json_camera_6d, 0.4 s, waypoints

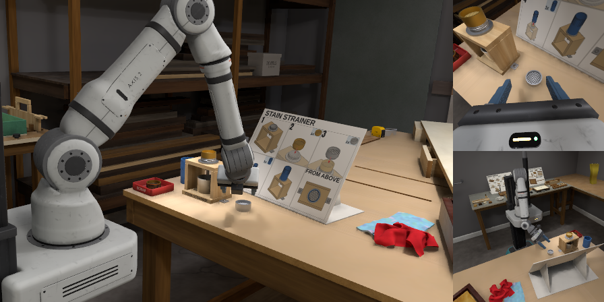R 36 113 1403, 4 44 90, 99 7 -8, 74. Camera 506, 5 -97 -23
{"arm": {"position": [0.036, 0.113, 1.403], "rotation": [0.098, -0.897, 0.431, 0.994, 0.072, -0.077], "gripper": 0.074}}

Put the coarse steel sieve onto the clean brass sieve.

{"arm": {"position": [0.048, 0.132, 1.408], "rotation": [0.106, -0.897, 0.429, 0.993, 0.073, -0.094], "gripper": 0.074}}
